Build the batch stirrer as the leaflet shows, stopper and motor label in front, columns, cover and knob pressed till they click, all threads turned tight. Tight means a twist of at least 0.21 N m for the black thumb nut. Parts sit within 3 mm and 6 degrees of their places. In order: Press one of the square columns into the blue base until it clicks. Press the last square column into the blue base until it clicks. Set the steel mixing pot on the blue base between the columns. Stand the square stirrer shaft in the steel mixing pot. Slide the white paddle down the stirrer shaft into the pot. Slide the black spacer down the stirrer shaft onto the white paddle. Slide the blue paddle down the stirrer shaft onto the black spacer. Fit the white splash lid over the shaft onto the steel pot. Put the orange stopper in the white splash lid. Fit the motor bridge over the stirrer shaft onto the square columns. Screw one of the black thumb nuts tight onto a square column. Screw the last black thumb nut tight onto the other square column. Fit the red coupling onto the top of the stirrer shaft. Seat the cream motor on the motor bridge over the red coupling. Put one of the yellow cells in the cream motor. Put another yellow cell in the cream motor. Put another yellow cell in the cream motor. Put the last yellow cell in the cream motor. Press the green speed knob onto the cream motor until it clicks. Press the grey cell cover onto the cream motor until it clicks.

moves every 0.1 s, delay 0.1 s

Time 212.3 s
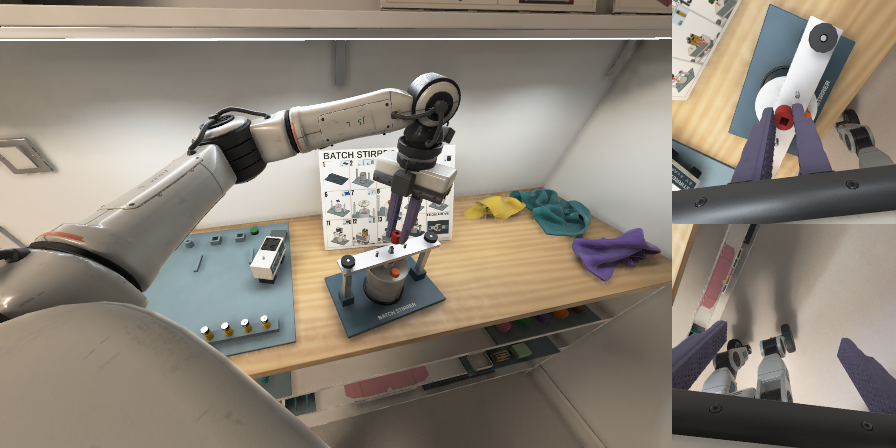C540 R597560250500600500553500415128e622519184 L531582337499600500578501437020e459530331 E533540

L498501497
L497501496
L496501496500500499500
L496501496
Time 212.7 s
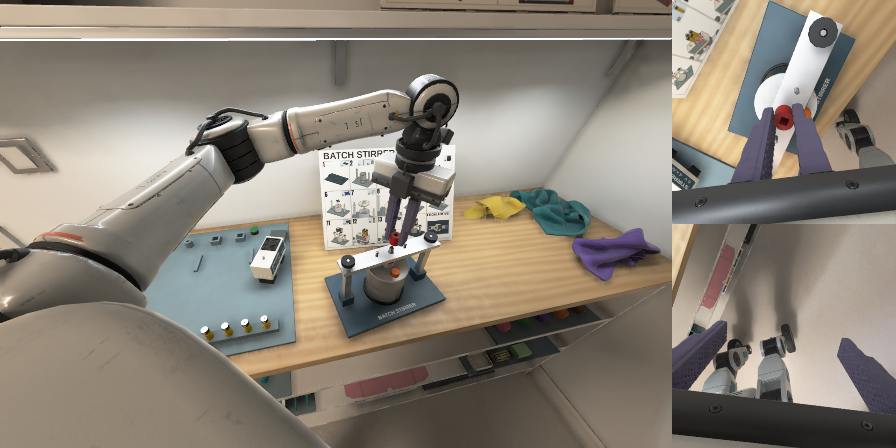C540 R597560250500600500553500415128e622518184 L530582336499600500578501437020e458530332 E533540

L497501496
L498501496
L499503497
L499505499
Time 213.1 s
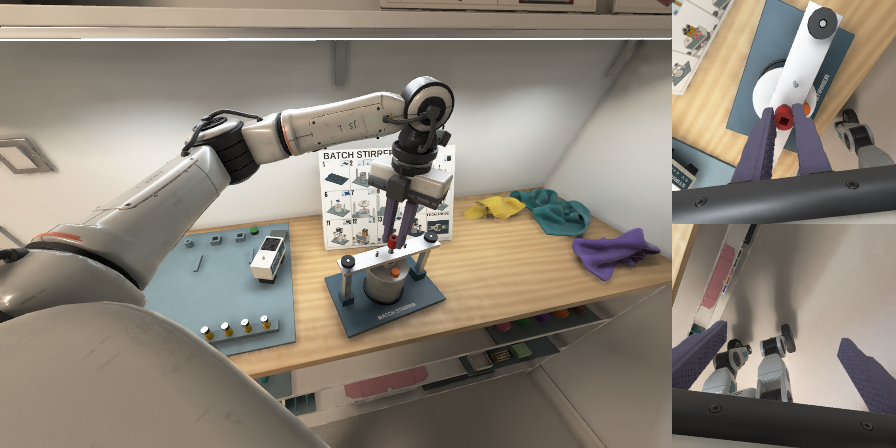C540 R597560250500600500553500415128e622518184 L529583334500600500578500437020e455531332 E533540

L500506500
L500506500
L500506500
L500506501
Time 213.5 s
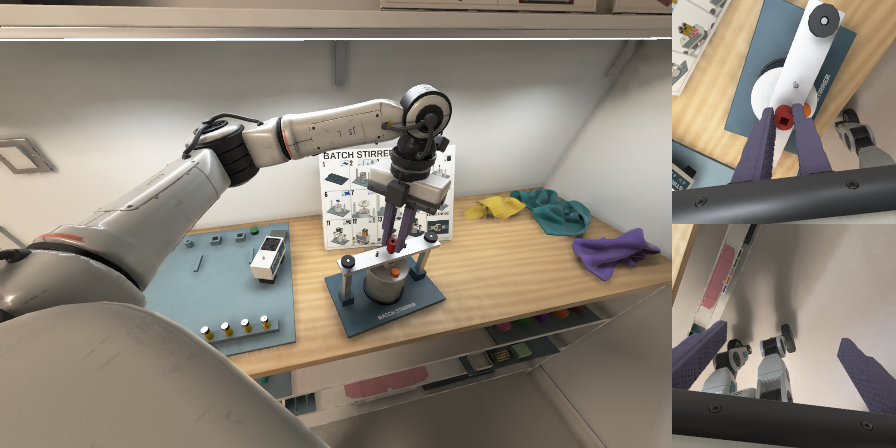C540 R597560250500600500553500415128e622518184 L529585334500600500578500437020e455532332 E533540

L500506501
L500505500
hold
hold
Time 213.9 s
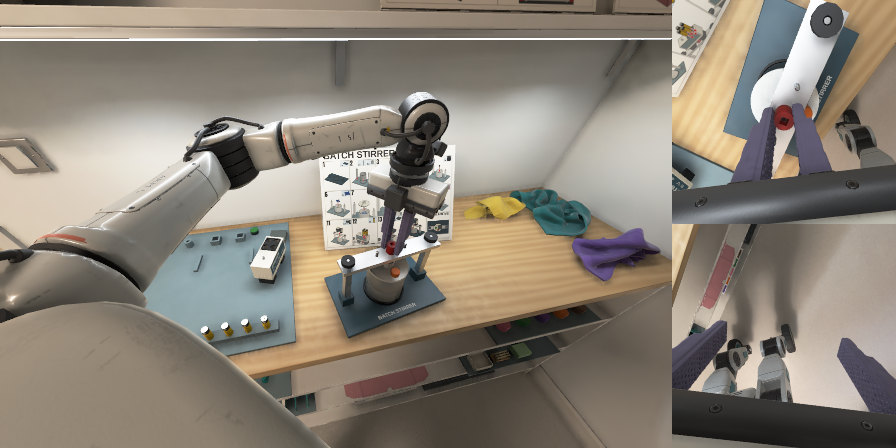C540 R597560250500600500553500415128e622518184 L529587335500600500578500437020e455533332 E533540

L500502500500500500540
L500502500500500500540
L500502499500500500540
L500502499500500500540
L500502500500500500540
L500502500500500500540
L500502500500500500540
L500501500500500500536
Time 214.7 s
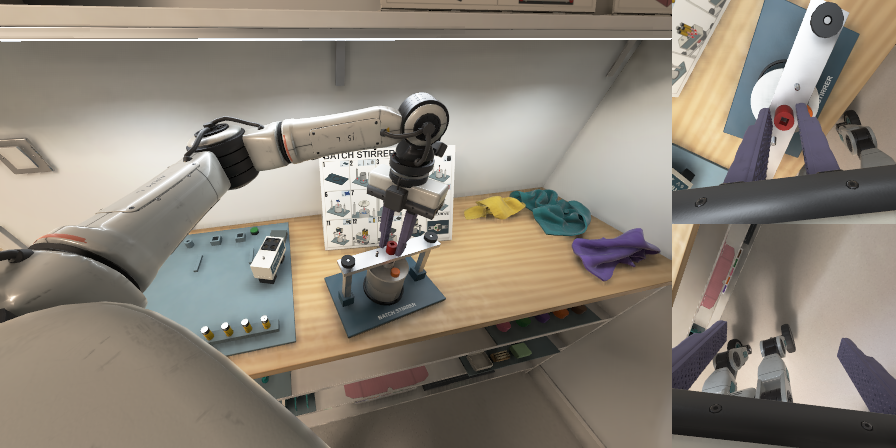C540 R597560250500600500553500415128e622518184 L529588335500600501578500437039e455533332 E533540

hold
hold
L499497500
L497489500
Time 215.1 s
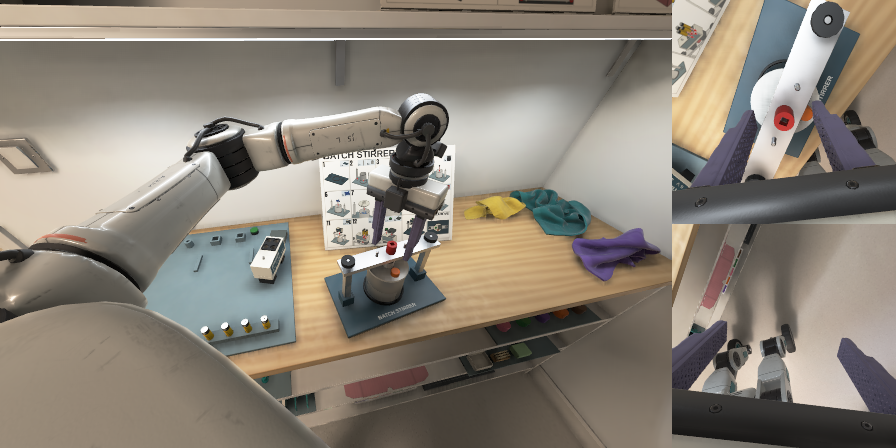C540 R597560250500600500553500415128e622518184 L529588335500600501578500437064e455533332 E533540

L489482501500499500500
L473479505502497498500
L459483509505494496500
L448493512508489495500
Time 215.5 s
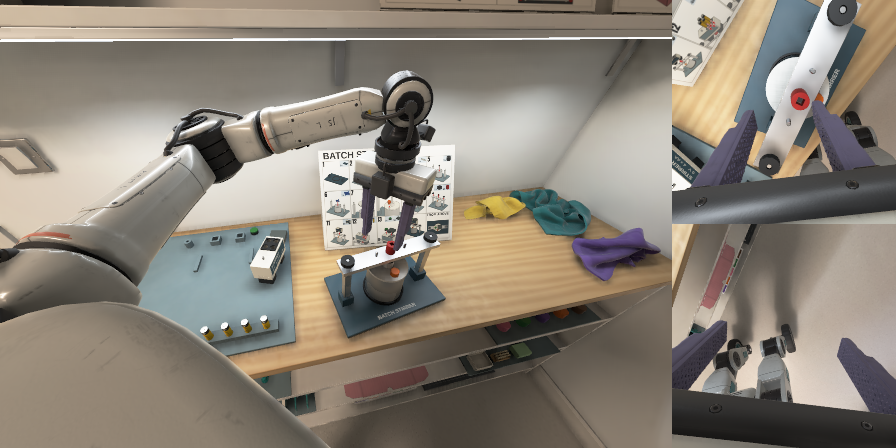C540 R596560250500600500553500415128e622518184 L520580336503600503580500440064e448531333 E533540

L443504514511486494500
L443513515512485493500
L443518515513485494500
L443520516513485495500
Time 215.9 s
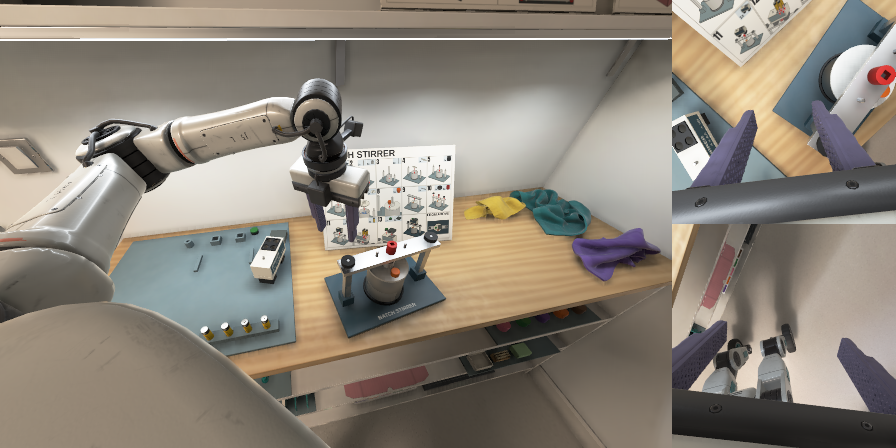C540 R597560250500600500553500415128e622519184 L496583342510597522591500458064e419533328 E533540

L443521516513485496500
L443521516513485497500
L444520516512486497500
L450519513508491499500
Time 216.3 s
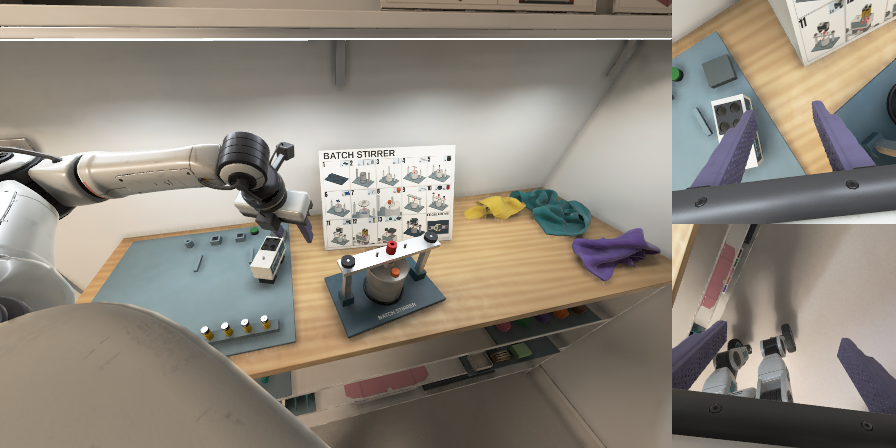C540 R597560250500600500553500415128e622519184 L470592349509589544598500480064e393537312 E533540

L459517510504496500500
L470514507
L481509504
L491504502
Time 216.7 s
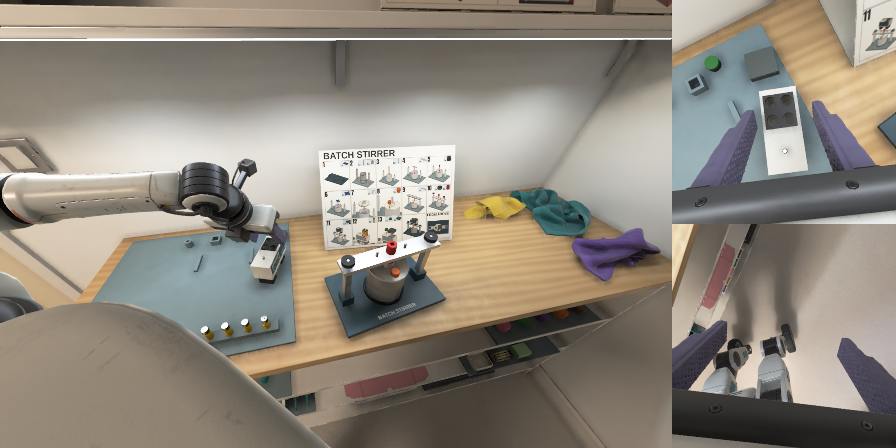C540 R597560250500600500553500415128e622519184 L454599353507587549599500486064e379534296 E533540

hold
hold
Re499504502 L502509500501499500500e502509504
L503518499
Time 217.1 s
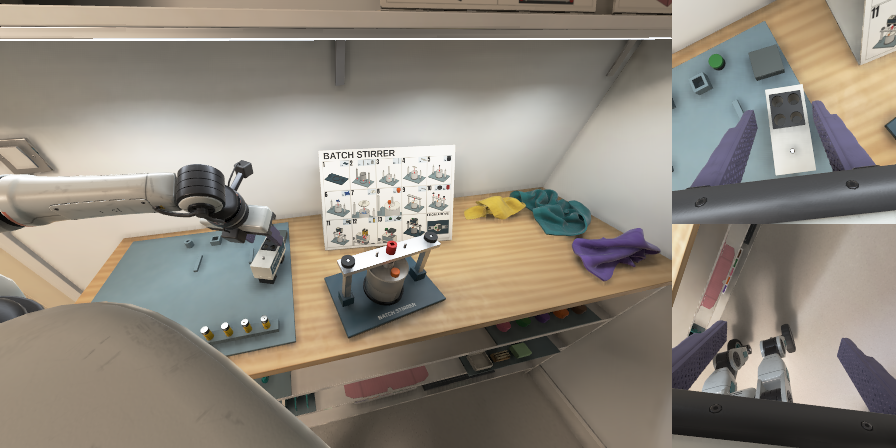C540 R597560250500600500553500415128e622518184 L453599354507587550599500486064e378533294 E533540

L502528499
L501533500
L500530500
L500521500
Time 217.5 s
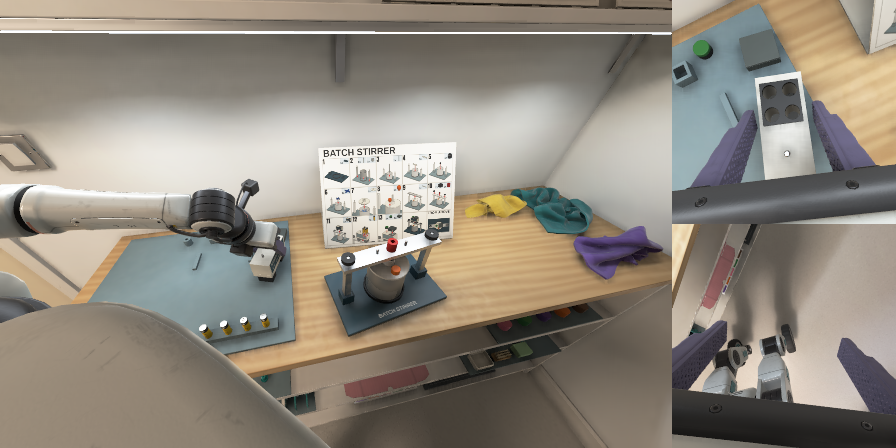C540 R597558250500600500553500415128e622517184 L453611353506586550599501487064e379535297 E533540

L501511500
hold
hold
L499500500
L499500500500500500460
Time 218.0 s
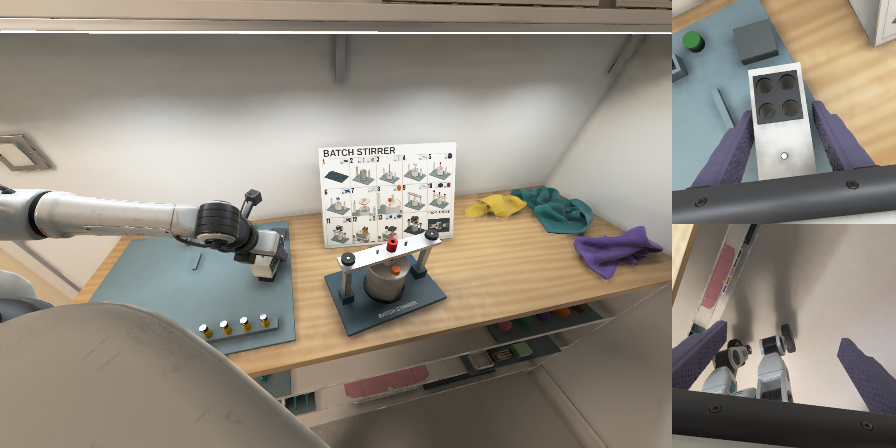C540 R597558250500600500553500415128e622518184 L453615353506586550599500487064e380536298 E533540

L500500500500500500460
L500500500500500500460
hold
hold
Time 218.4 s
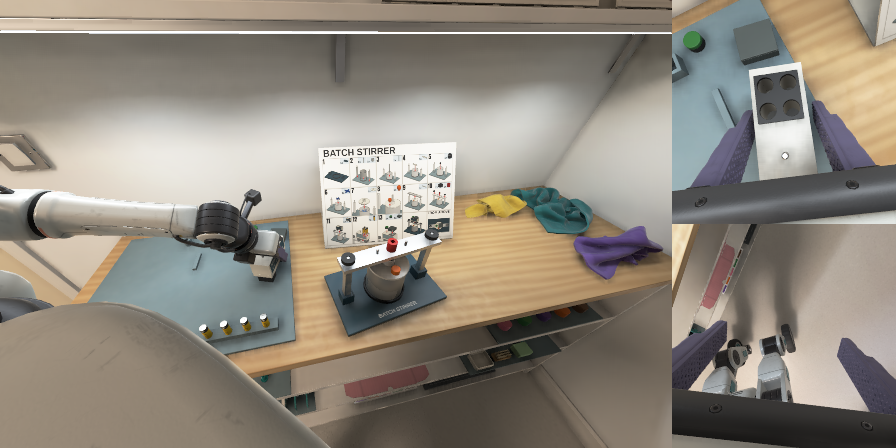C540 R597558250500600500553500415128e622518184 L453615353506586550599500487056e380536298 E533540

L500500500500500500460
L501498500500500500490
L503489499500500500490
L508477499500501500490
L523467499500507500500
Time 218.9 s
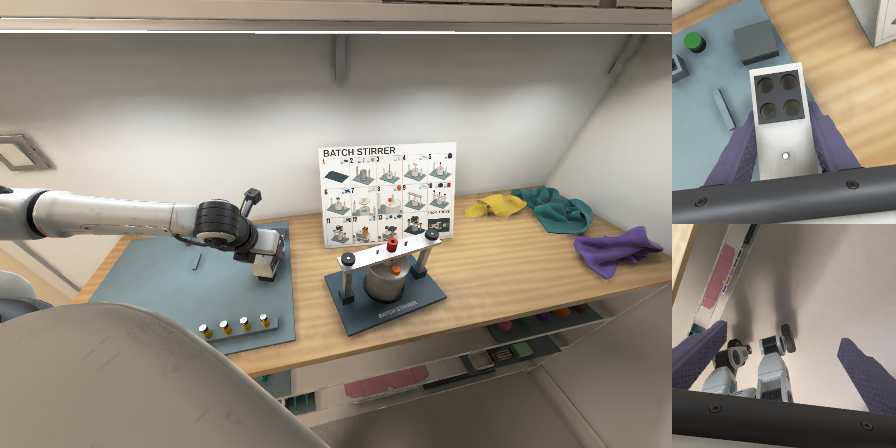C540 R597558250500600500553500415128e622518184 L454613353506586550599500487050e380535298 E533540

L540461497500515500500
L552459495500523500500
L557460493500529500500
L559461491500532500500
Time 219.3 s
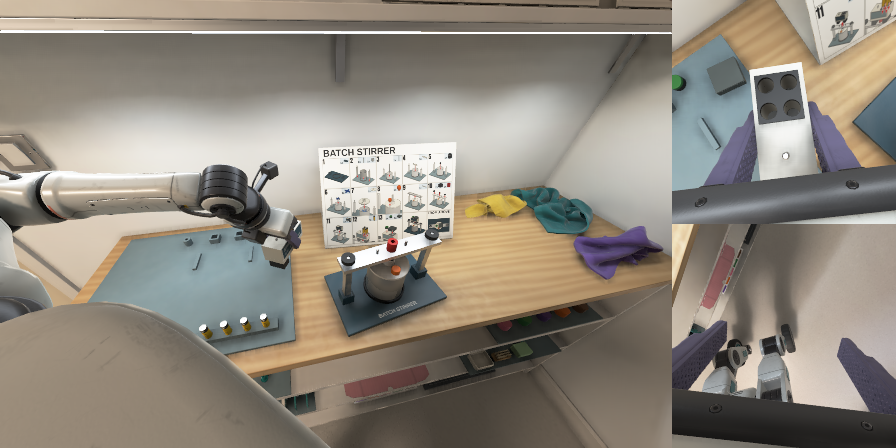C540 R597558250500600500553500415128e622518184 L469597352517587547594501466050e385537304 E533540

L559462489501533500500e527497528
L559463487501532499500e532494528
L558464484500531499500e537494529
Re500500499 L558467481500529500500e543493528
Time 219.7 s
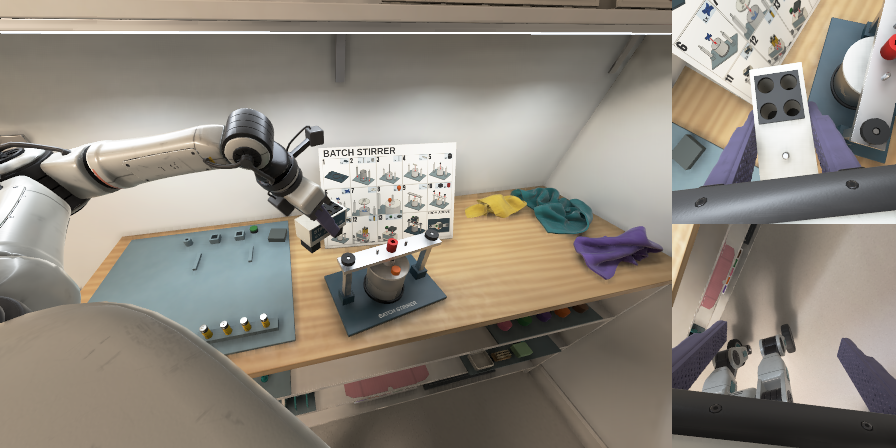C540 R597558250500600500553500415128e622518184 L496580347537587534566501425050e397536316 E533540

L560471479501524499500e549491526
L561480478501514499500e555490523
L561489477e560491519
L557497478
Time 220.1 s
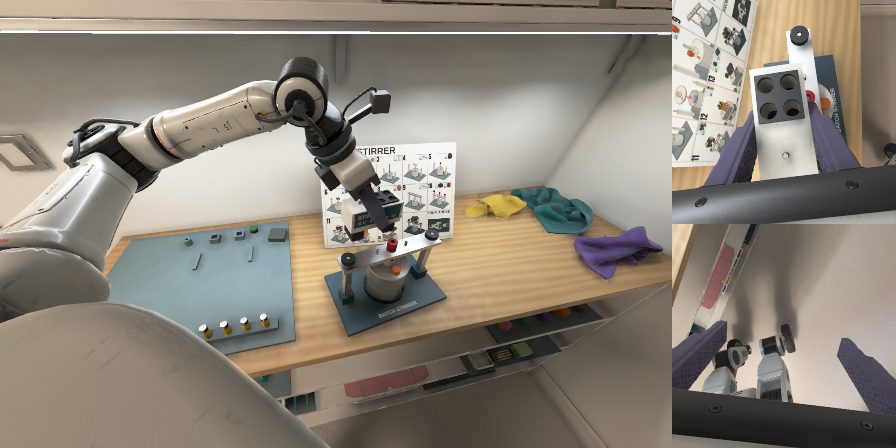C540 R597558250500600500553500415128e622517184 L522568338546587519536501407050e420531328 E533540

L550501481500500499500
L537503486
L525502491
L512501496
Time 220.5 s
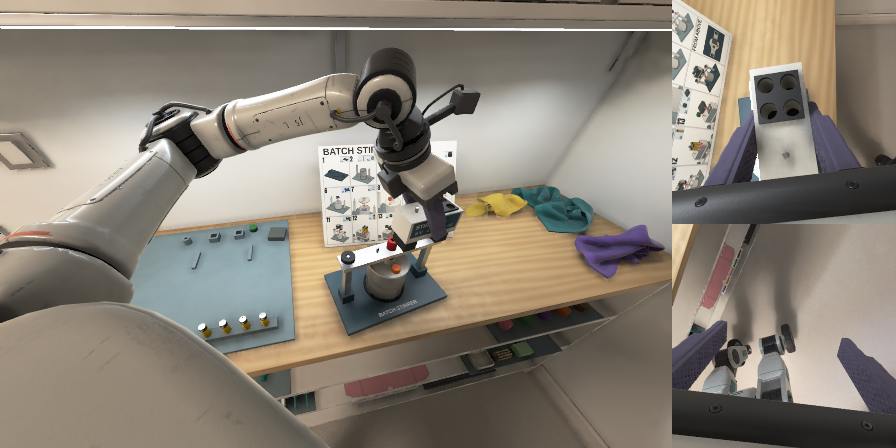C540 R596557250500600500553500415128e621517184 L544567329546587518535501406050e442529332 E533540

hold
hold
hold
L494502503
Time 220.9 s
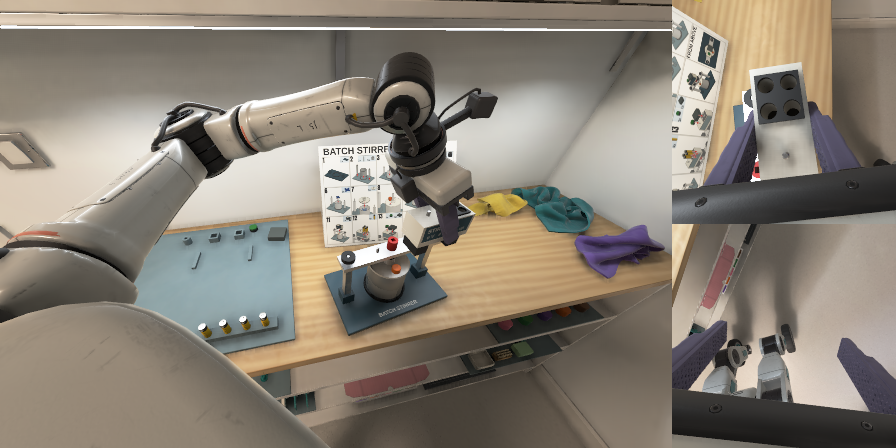C540 R597557250500600500553500415128e622517184 L548567328547586518536501407050e445529332 E533540

L487505506
L482506508
L480507509
L479508509
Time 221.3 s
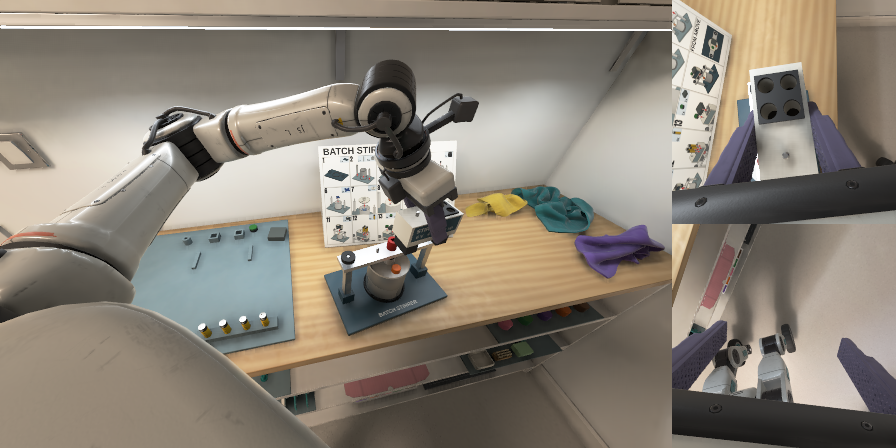C540 R597557250500600500553500415128e622517184 L543569331547586519536501407050e440530332 E533540

L479508509
L481507508
L485505506
L492502503
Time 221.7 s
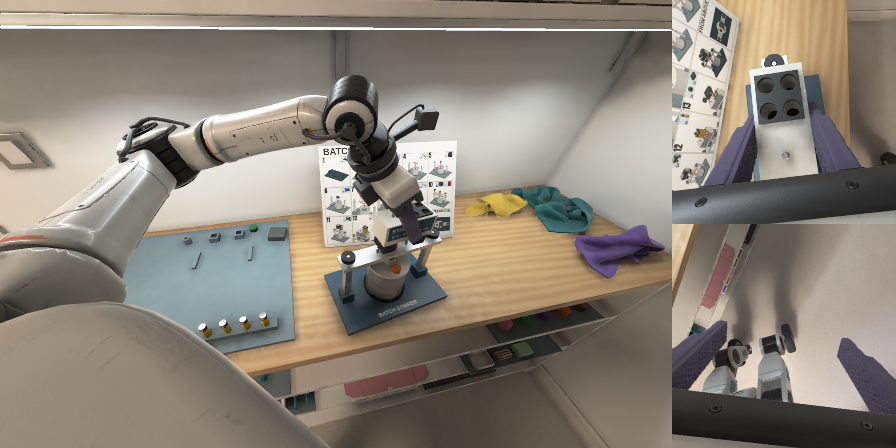C540 R597557250500600500553500415128e622517184 L534573335547586519536501407050e430533331 E533540

hold
hold
hold
L500500499
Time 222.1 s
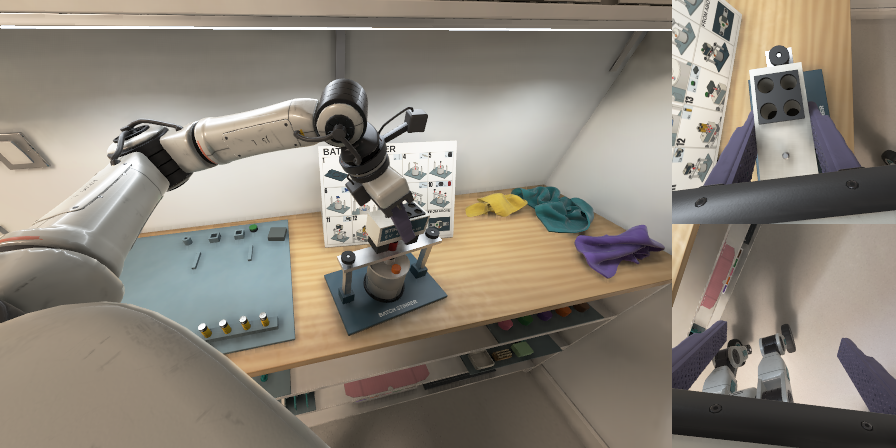C540 R597557250500600500553500415128e622517184 L532574336547586518536501407050e428534331 E533540

L500501499
L501503500
L501503501
L501504500
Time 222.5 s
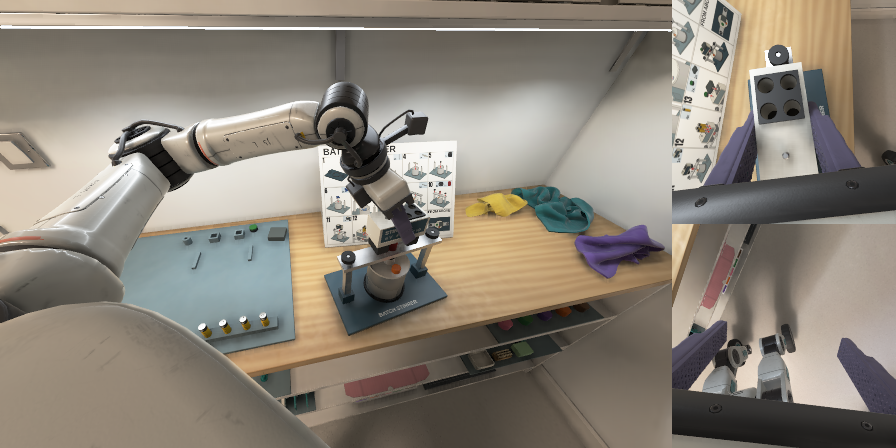C540 R597557250500600500553500415128e622517184 L532575335547586518536501407050e428534331 E533540

L500505500
L500505500
L500504500
L500505500
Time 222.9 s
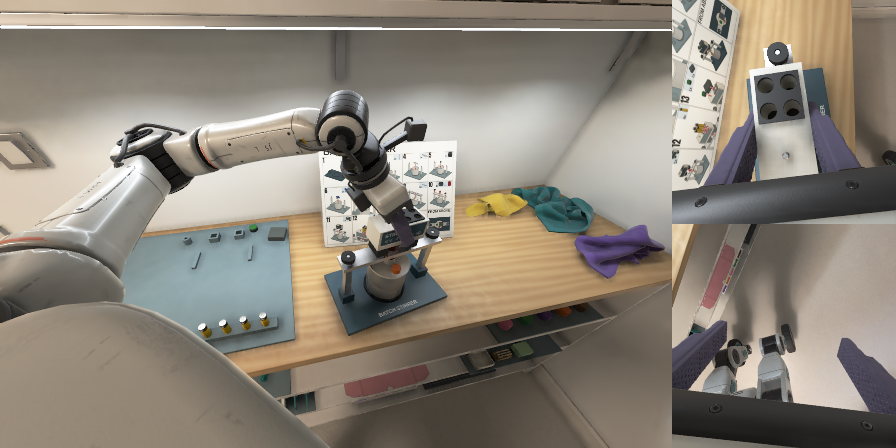C540 R596557250500600500553500415128e622517184 L532577335547586518536501407050e428535331 E533540

L500505500
L500503500
hold
L500500500500500500500
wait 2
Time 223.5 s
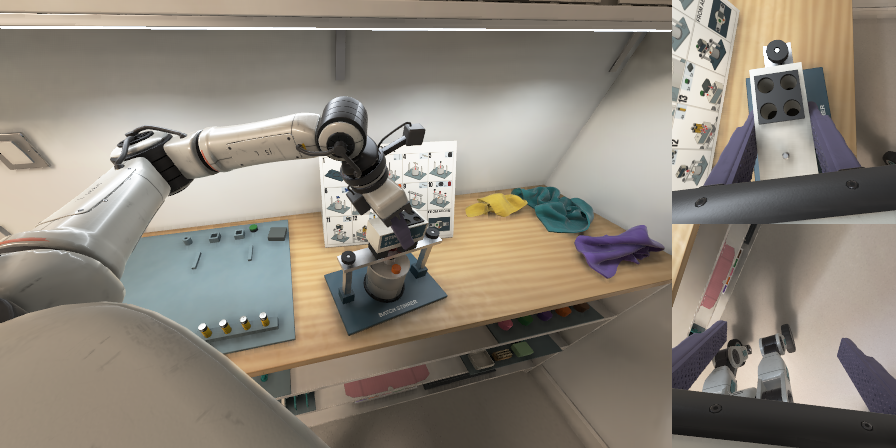C540 R597557250500600500553500415128e622517184 L532578335547586518536500407050e427536331 E533540

hold
hold
hold
L500500500500500500514
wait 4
L492499497
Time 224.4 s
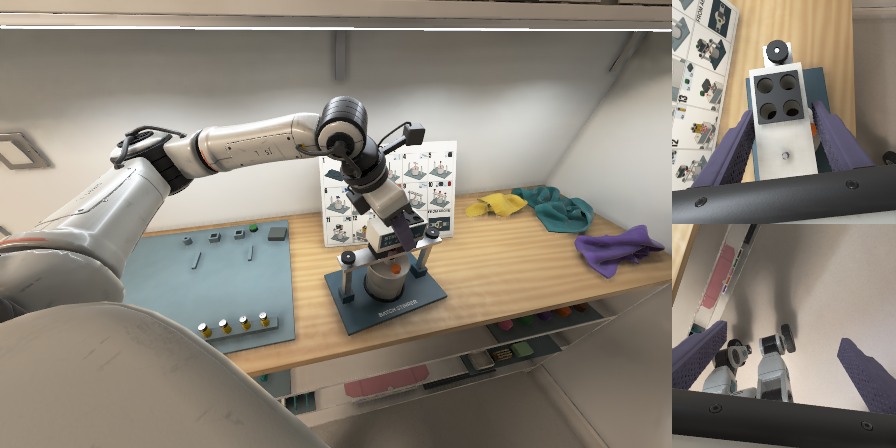C540 R597557250500600500553500415128e622517184 L532578336547586518536500407064e427536331 E533540

L481498493
L468496488
L458495484
L453495482498496501500
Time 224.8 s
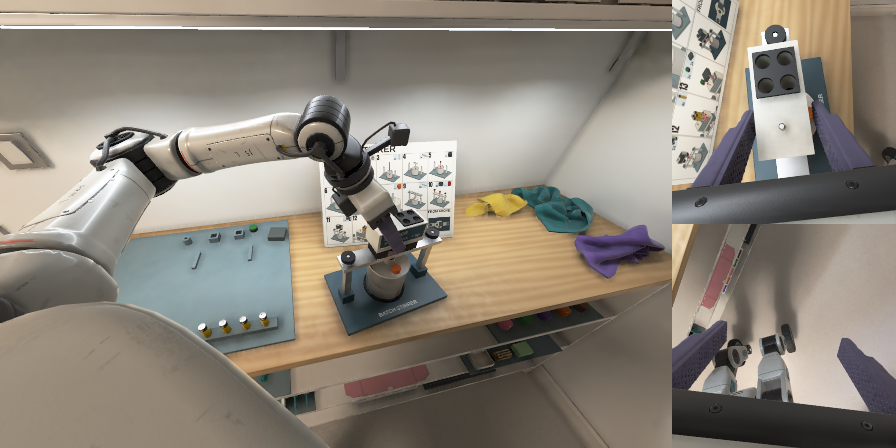C540 R596557250500600500553500415128e621517184 L524577332547586519536501407064e419536328 E533540

L452496481494491502500
L458500483489481504500
L466505485485471507500
L472509486484464508500
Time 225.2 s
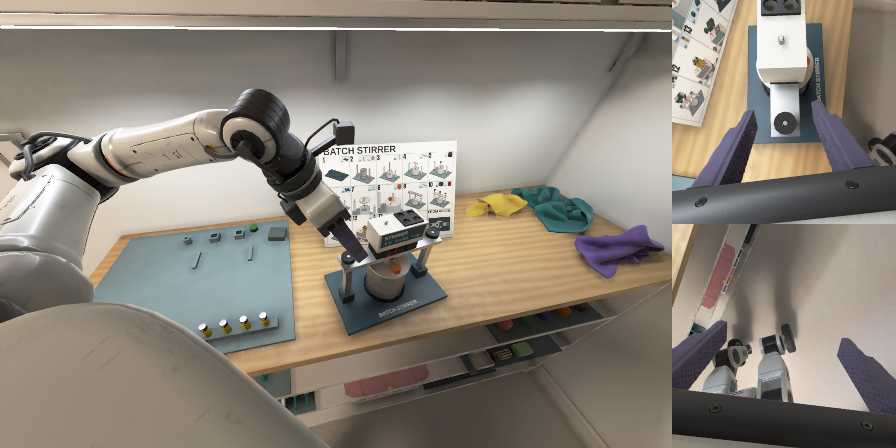C540 R597557250500600500553500415128e622517184 L504576325542589518550494414064e403534321 E533540

L474511487485460509500e511493506
L475513487486458510500
L475513487489457510500
L476514488492456510500
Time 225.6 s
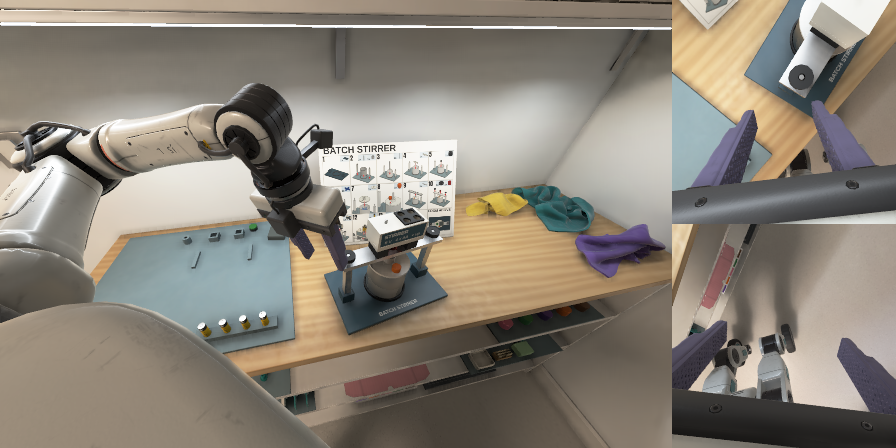C540 R597556250500600500553500415128e622517184 L492580319520597516591488459064e407531323 E533540

L476515490494455511500
L476516491497454512500
L476517491500454512500e517498507
L476517492503455512500e513490505
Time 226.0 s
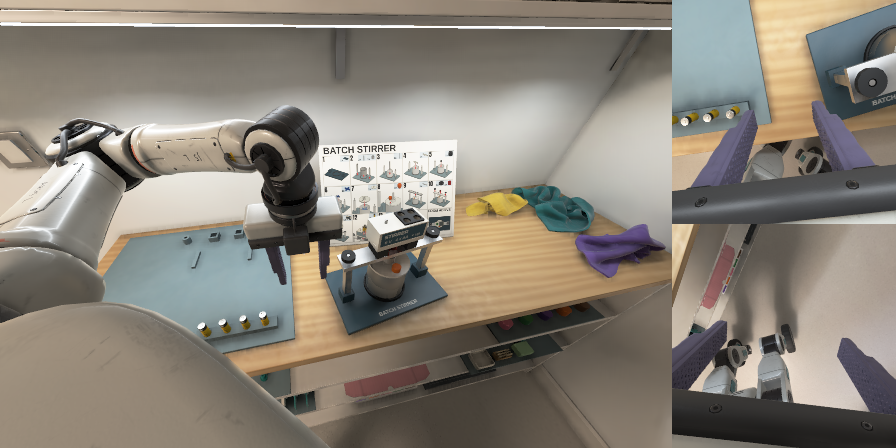C540 R597556250500600500553500415128e622517184 L481586314494599512596503527064e414532326 E533540

L477516493506456512500e513484504
L477516493509458512500e515481503
L477515492511460512500e514483503
L477514493511464511500e512489502
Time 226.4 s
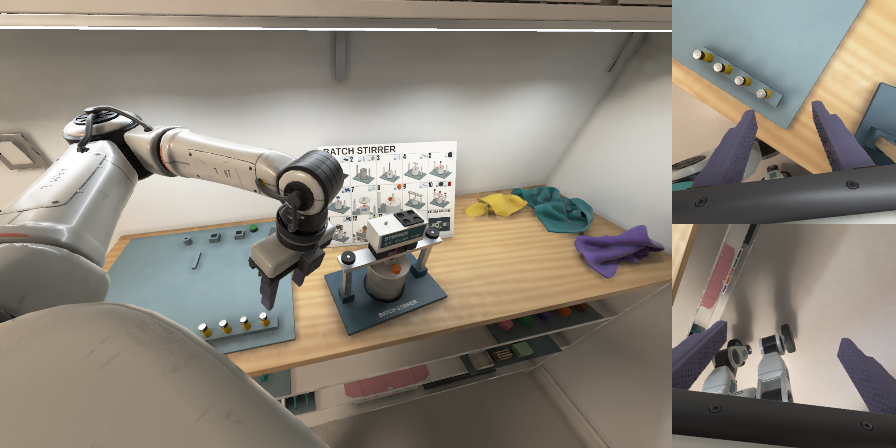C540 R597557250500600500553500415128e622517184 L470595310468595507556513582064e420526328 E533540

L477513494511469510500e510490501
L480513495509477507500e504496500
L483512497506487504500
L488508498503494502500
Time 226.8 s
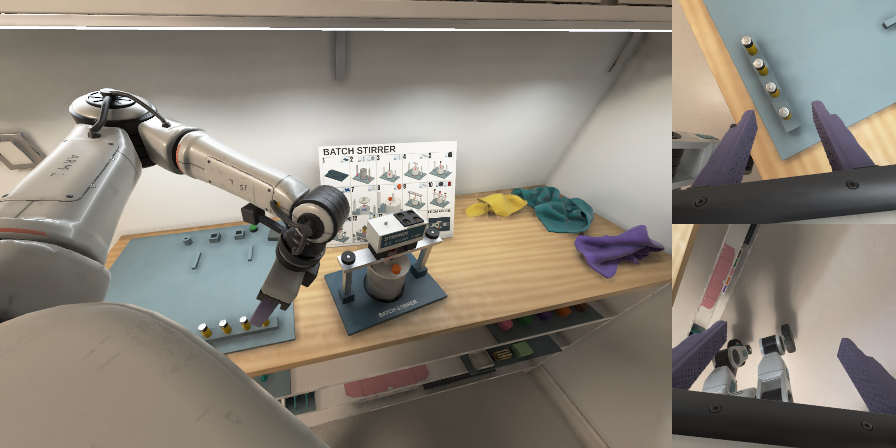C540 R596557250500600500553500415128e622517184 L461601308452588503511503599064e424522329 E533540

L495503499
L499500500
hold
L500500500500500500464
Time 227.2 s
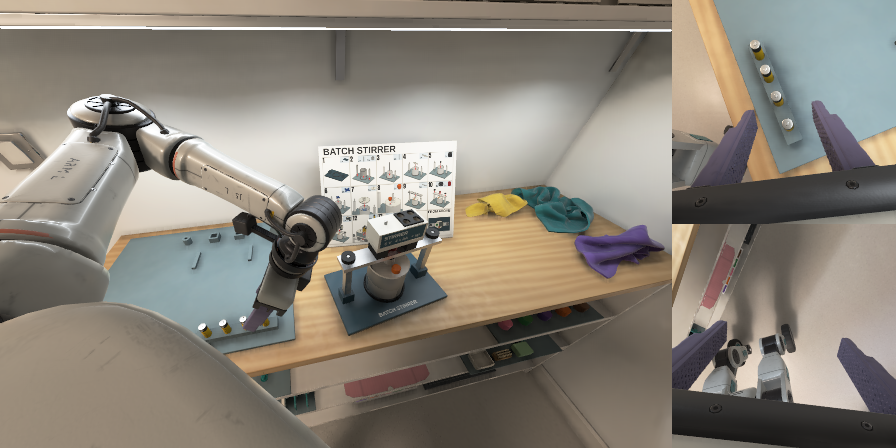C540 R597557250500600500553500415128e622517184 L457603307450587503505500600064e423524329 E533540

L500505501
L500512501500501500500
L499515501
L499515501
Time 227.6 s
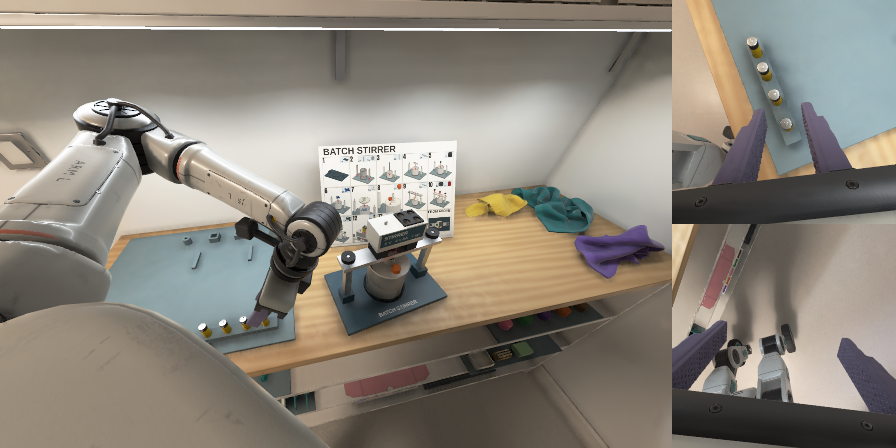C540 R597557250500600500553500415128e622517184 L457606307450587503506500600030e423525329 E533540

L500510500500500500500
L500504500
hold
hold
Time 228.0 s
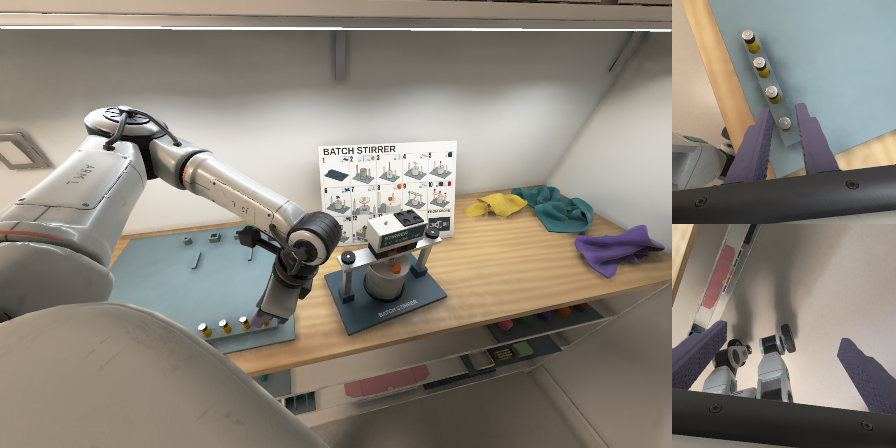C540 R597557250500600500553500415128e622517184 L457610308450586503506500600028e424527329 E533540

L500500500500500500472
hold
hold
hold
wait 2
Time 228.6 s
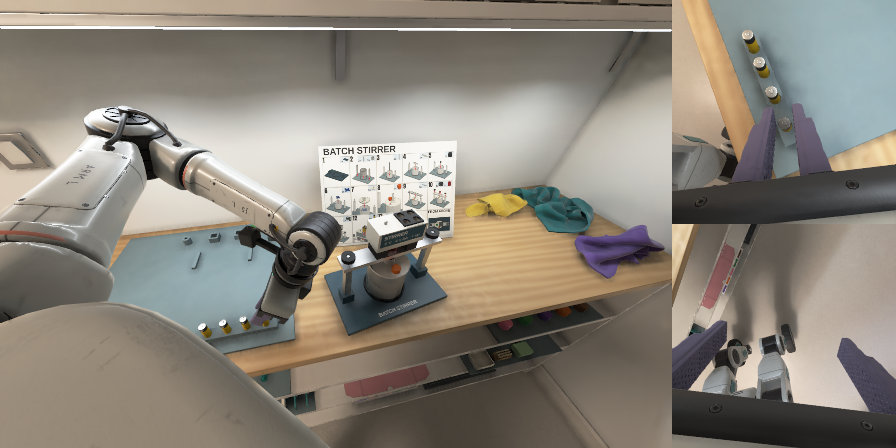C540 R597557250500600500553500415128e622517184 L457610308450586503506500600013e424527329 E533540

hold
L500493500
L500483500
L503473504500503500500
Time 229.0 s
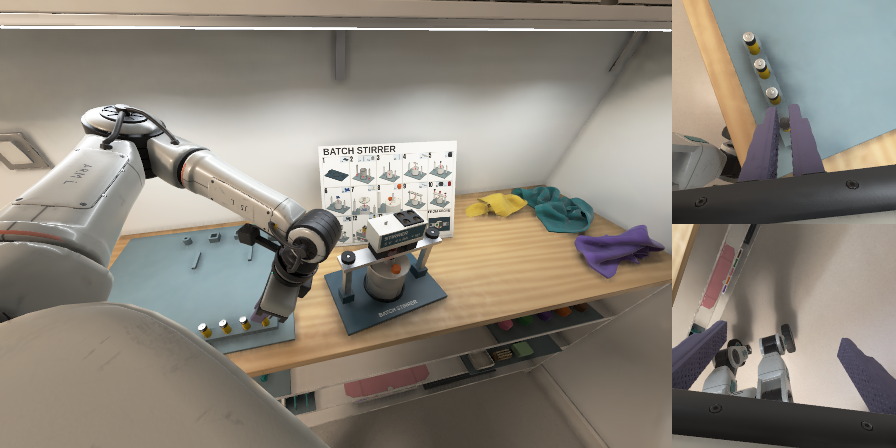C540 R597557250500600500553500415128e622517184 L457608308450587503506500600013e424527329 E533540

L508467509500508500500e503477497
L515463518500519501500e513464496
L524461527500533501500e516459494
L529463532500542500500e511467492
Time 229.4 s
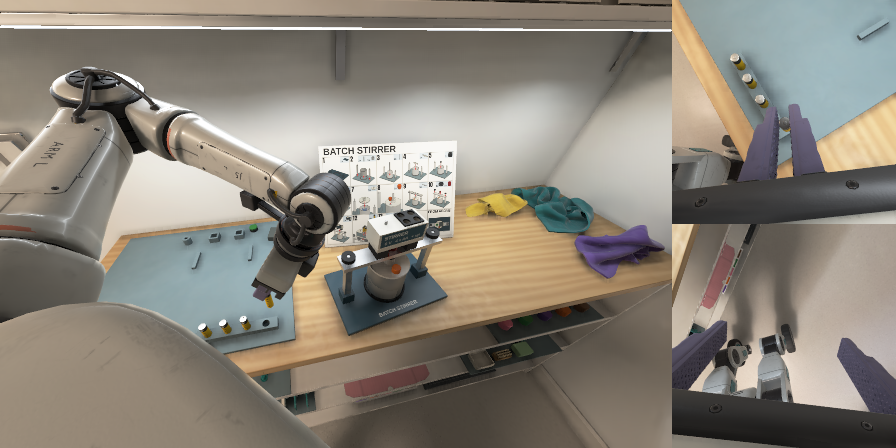C540 R597557250500600500553500415128e622517184 L462593314452587514528500596013e425516328 E533540

L531467534500546500500e502470489
L533469533500546500500e494477489
L535470532500546500500e486489491
L537470530501546500500e479498493
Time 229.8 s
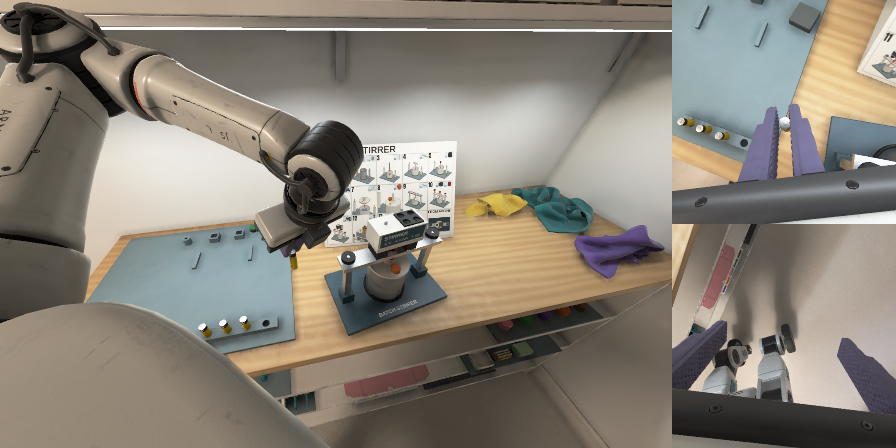C540 R596557250500600500553500415128e622517184 L477578328472587541583500556013e426503323 E533540

L538470527501547500500e476503493
L539469522500547500500e477508494
L541468518500546500500e480511497
L543469511501546500500e487509499
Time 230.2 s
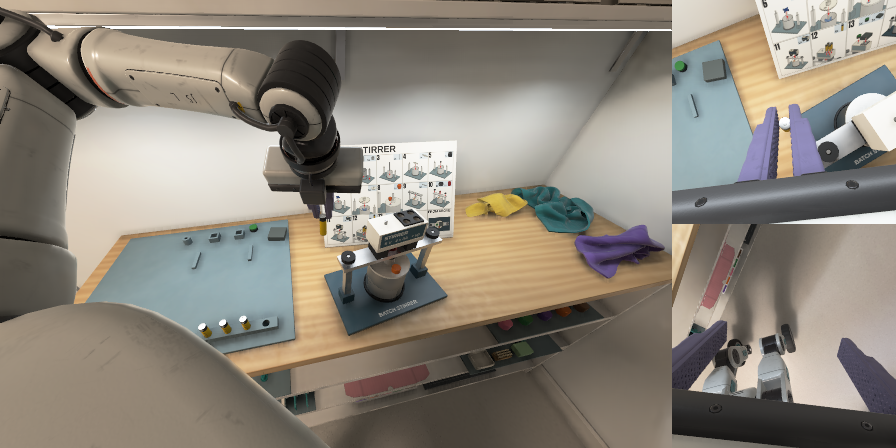C540 R597557250500600500553500415128e622517184 L494564339506587549599500487013e417504320 E533540

L545471504501547500500e494505500
L548474497501547499500e504504503
L550479491500546499500e512502506
L550488488500538500500
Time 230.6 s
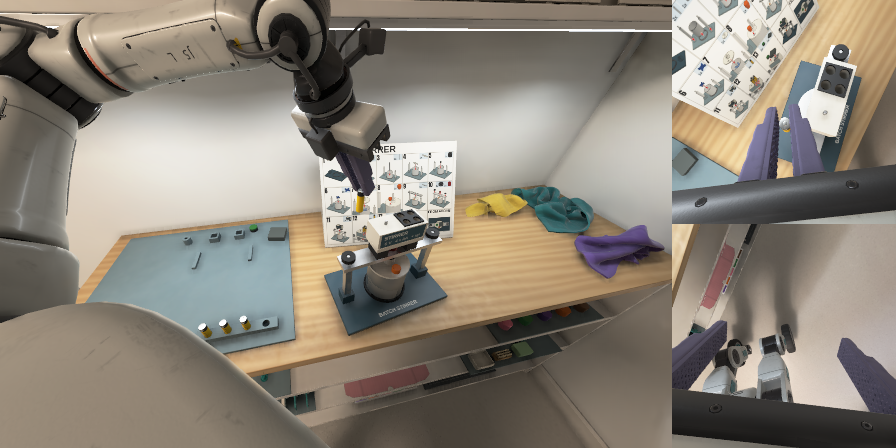C540 R597557250500600500553500415128e622517184 L514552340537587533567500426013e415507321 E533540

L548498486501528499500
L538505487501517499500
L524509490
L511507494
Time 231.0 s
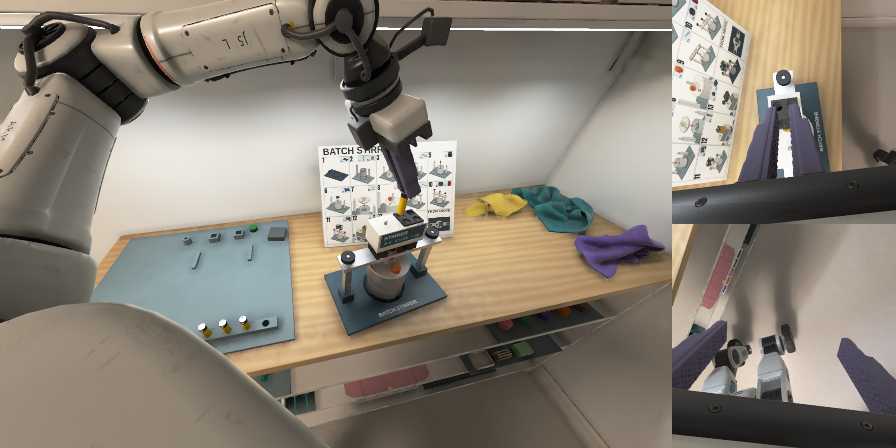C540 R596557250500600500553500415128e621517184 L533551335547587518536500407013e426506325 E533540

L503504498500500500500
hold
hold
hold
L498501500500500499500
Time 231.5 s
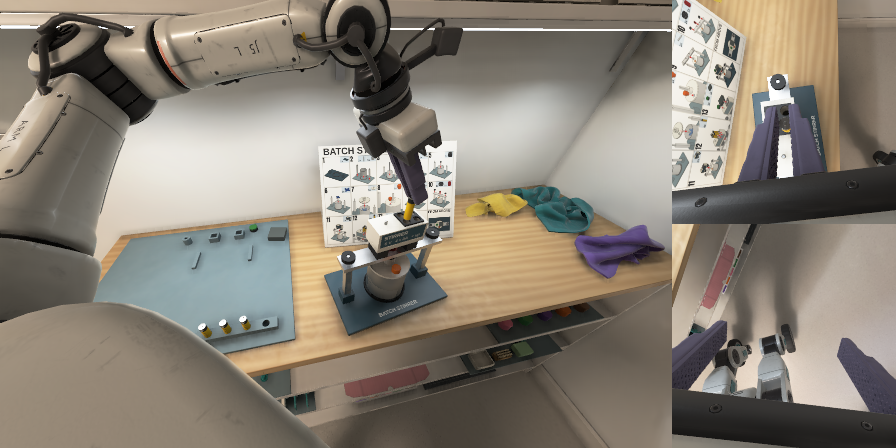C540 R597557250500600500553500415128e622517184 L535553334547587518536500407013e429507325 E533540

L497502500499500498500
L498503500
L501504500
L502504500
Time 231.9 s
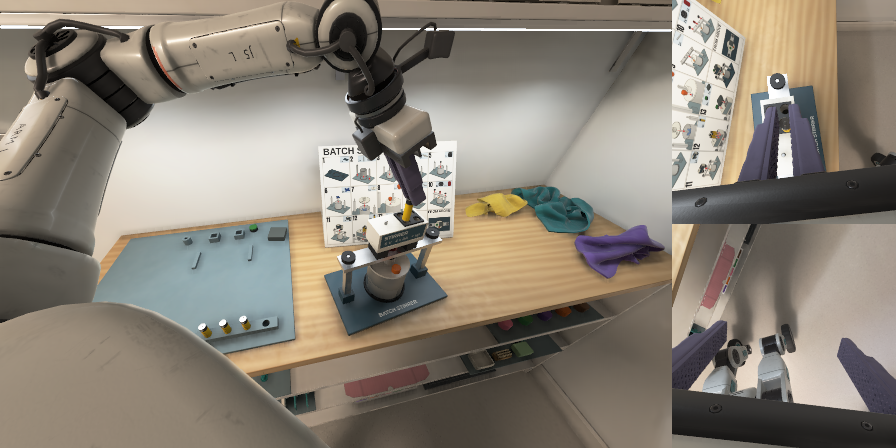C540 R597557250500600500553500415128e622517184 L534553334549586517536498407013e427508325 E533540

L502502501
L501502501
L500502500
L500503500
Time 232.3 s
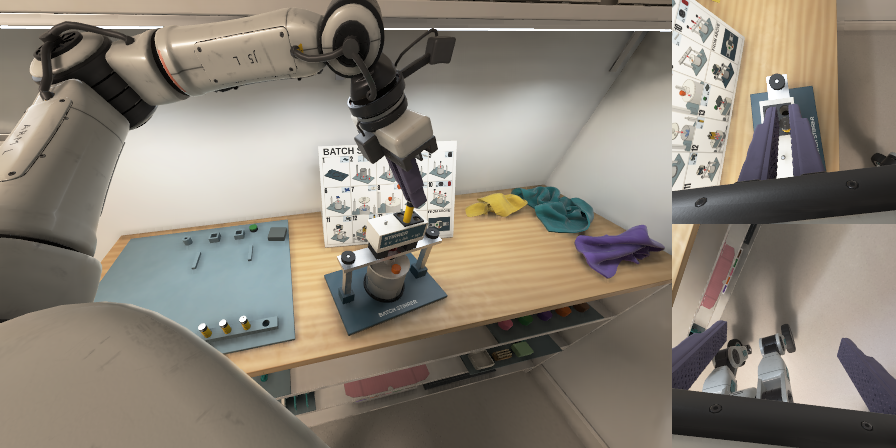C540 R597557250500600500553500415128e622517184 L535555334548586517536498407013e428508326 E533540

L499504500
L499505500
L500505500
L500505500
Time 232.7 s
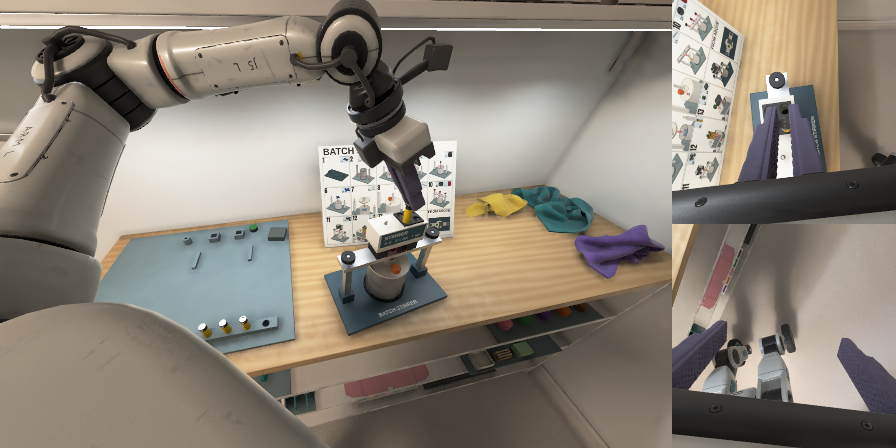C540 R597557250500600500553500415128e622517184 L535556334548586517536498407013e428509326 E533540

L500506500
L500506500
L500506500e499498499
L500505500e499498499
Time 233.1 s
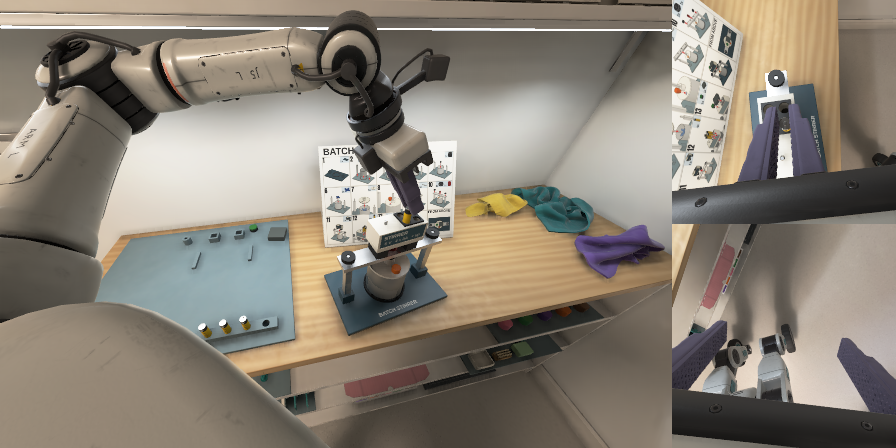C540 R597557250500600500553500415128e622517184 L535559334548586517536498407013e428510326 E533540

L500505500
L500506500
L500506500
L500506500
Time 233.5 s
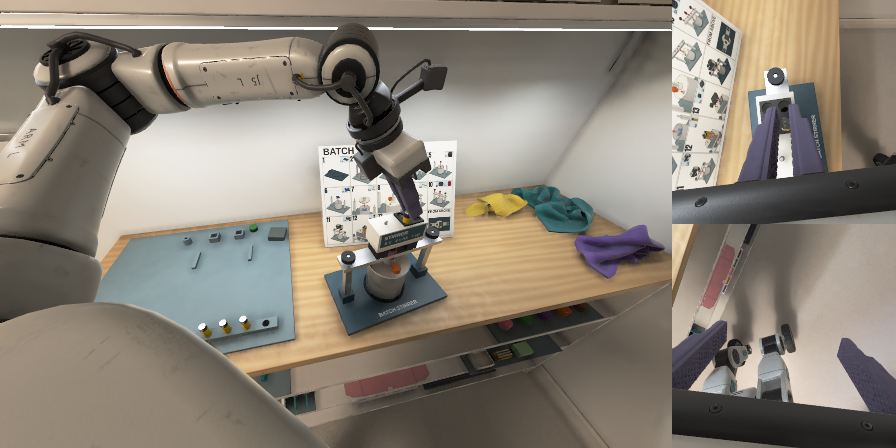C540 R597557250500600500553500415128e622517184 L535561334548586517536499407013e427510326 E533540

L500506500
L500505500
L500504500
hold
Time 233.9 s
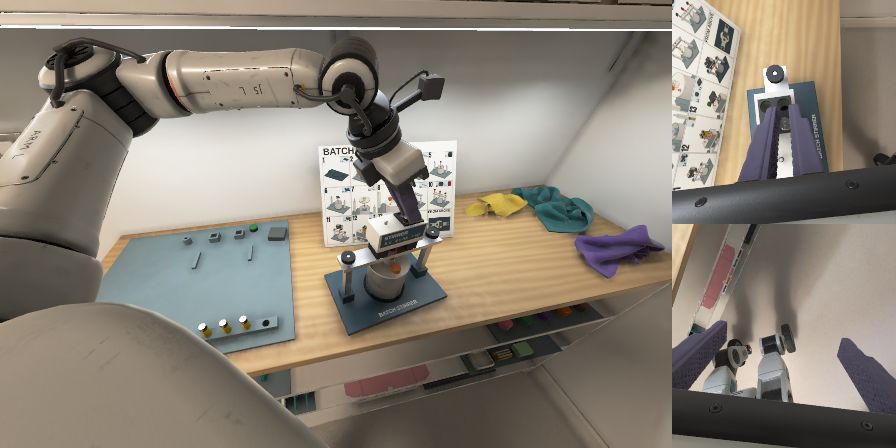C540 R597557250500600500553500415128e622517184 L535564334548586517536498407013e427511327 E533540

hold
hold
L500500500500500500515
hold
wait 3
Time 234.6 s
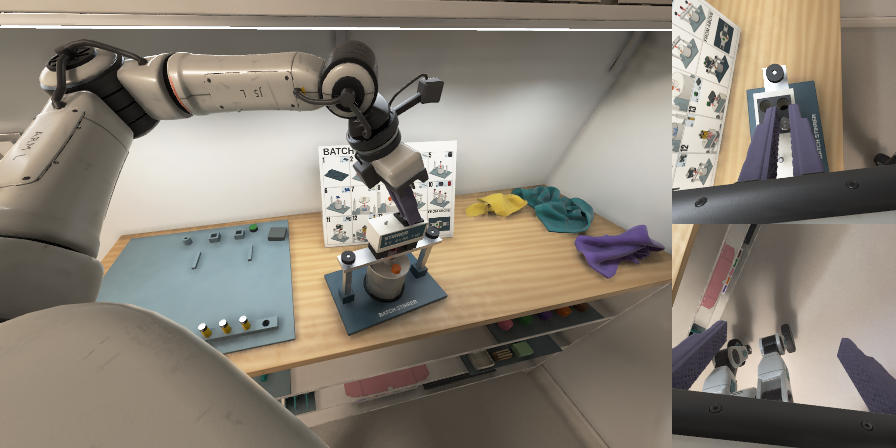C540 R597557250500600500553500415128e622517184 L535564334548586517536498407013e427511327 E533540

hold
L496499499
L487498495
L477497491
